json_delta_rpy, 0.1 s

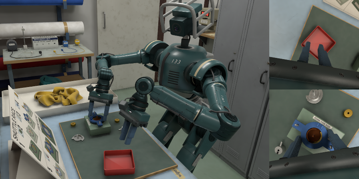R 494 -33 69, 31 26 -92, 62 -78 -1, 72. L 508 296 148, 37 5 -93, 14 -99 1, 22. Base. Camera 848 957 659, -45 -80 -39, -88 48 3

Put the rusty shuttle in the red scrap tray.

{"right": {"grip": 0.55}}
